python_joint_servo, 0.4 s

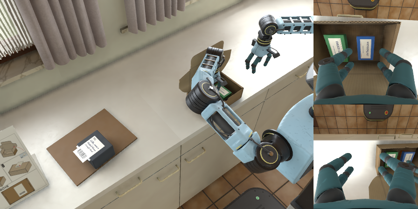R joints 124 46 -108 104 -66 92 144, 448 -182 191, 0 0 -100, -1 100 0, 62, tips 19 -39 131, 19 39 131, -19 39 131, -19 -39 131. L joints 114 14 -116 78 -64 77 148, 517 45 102, 1 0 -100, -3 100 0, 59, tips 19 38 131, 19 -38 131, -19 -37 131, -19 38 131. Torso joints 727. Base. Camera -146 755 1119, 56 -34 -76, -57 -82 -5
right.servo_j([2.169, 0.804, -1.884, 1.823, -1.153, 1.598, 2.520])
right.gripper.move(0.062)
right.move_thumb(0.019, -0.039, 0.131)
right.move_index(0.019, 0.039, 0.131)
right.move_middle(-0.019, 0.039, 0.131)
right.move_ring(-0.019, -0.039, 0.131)
left.servo_j([1.983, 0.246, -2.019, 1.368, -1.109, 1.343, 2.581])
left.gripper.move(0.059)
left.move_thumb(0.019, 0.038, 0.131)
left.move_index(0.019, -0.038, 0.131)
left.move_middle(-0.019, -0.037, 0.131)
left.move_ring(-0.019, 0.038, 0.131)
torso.move(0.727)
base.move(0.000, 0.000, 0.000)

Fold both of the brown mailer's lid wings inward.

right.servo_j([2.132, 0.746, -1.841, 1.685, -1.160, 1.643, 2.171])
right.gripper.move(0.038)
right.move_thumb(0.019, -0.027, 0.131)
right.move_index(0.019, 0.027, 0.131)
right.move_middle(-0.019, 0.027, 0.131)
right.move_ring(-0.019, -0.027, 0.131)
left.servo_j([2.073, 0.338, -1.994, 1.489, -1.083, 1.391, 2.609])
left.gripper.move(0.036)
left.move_thumb(0.019, 0.026, 0.131)
left.move_index(0.019, -0.026, 0.131)
left.move_middle(-0.019, -0.025, 0.131)
left.move_ring(-0.019, 0.026, 0.131)
